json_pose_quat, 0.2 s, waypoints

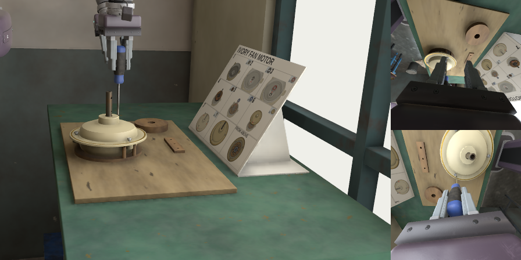R 401 76 1034, 0 0 -100, -98 -22 0, 27. L 418 233 1029, 8 -44 -89, 100 0 9, 42. Base. Camera 199 -1208 1238, 29 92 -27, 96 -29 6
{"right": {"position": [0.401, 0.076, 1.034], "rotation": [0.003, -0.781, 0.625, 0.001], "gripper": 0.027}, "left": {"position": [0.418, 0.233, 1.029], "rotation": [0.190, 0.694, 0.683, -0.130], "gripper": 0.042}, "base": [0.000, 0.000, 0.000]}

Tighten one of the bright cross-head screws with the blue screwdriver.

{"right": {"position": [0.399, 0.077, 1.035], "rotation": [0.006, -0.909, 0.418, 0.000], "gripper": 0.000}}
